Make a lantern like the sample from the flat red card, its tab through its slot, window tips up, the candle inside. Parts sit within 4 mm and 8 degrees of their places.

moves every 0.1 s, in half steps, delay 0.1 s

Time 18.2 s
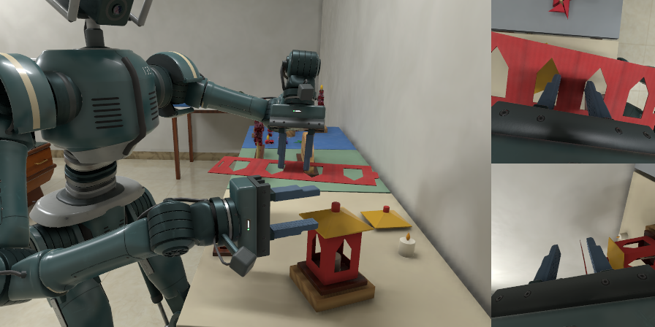C517 R527557376596500528500600500045e405583372 L523558423489594468405500531041e525544509

L465478422499534498500e497462422
L474484438498526501500e491480437
L482488457498518501500
L490492479497510500500
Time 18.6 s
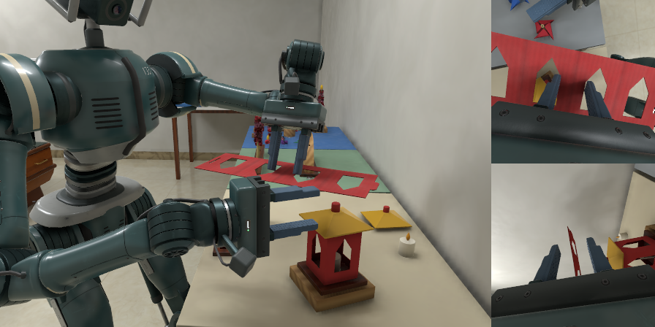C517 R527557375596500528500600500045e405583372 L516553407482594471416500554041e524536491

hold
L500500500500500500500
hold
hold
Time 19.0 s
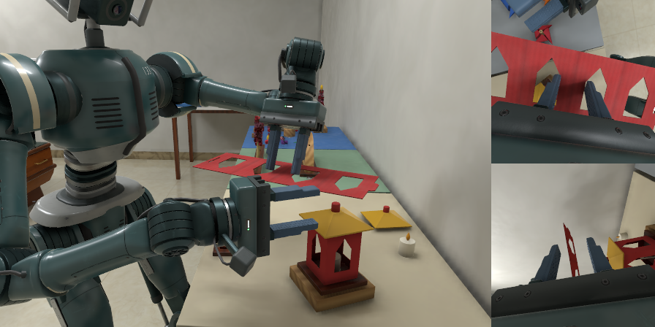C517 R527557376596500528500600500045e405583372 L516553406482594471417501555041e524536490

R517492504500498500479
R535486510499498498469
R542486512499498498500
R540488511
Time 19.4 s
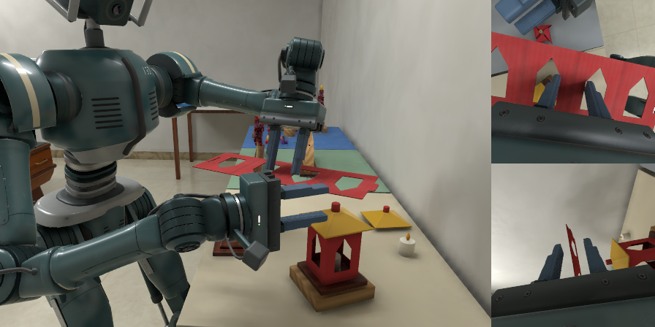C517 R532555377596499529501600499031e409582373 L516553406482594471417501555041e524536490

R537492510498498501500
R535496510
R532498510500500500500
R529498510
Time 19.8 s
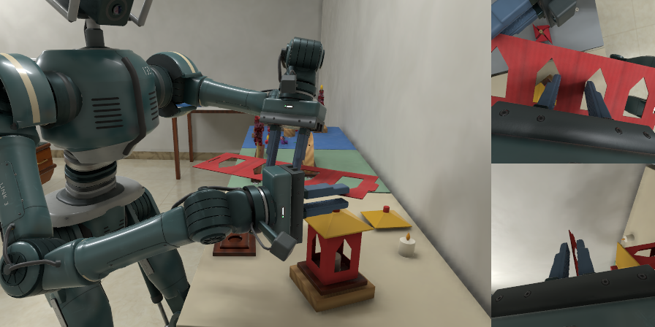C517 R540553379595500531501600498014e417579373 L516553406482594471417501555041e524536490

R517500504
hold
hold
R500500500500500500486
hold
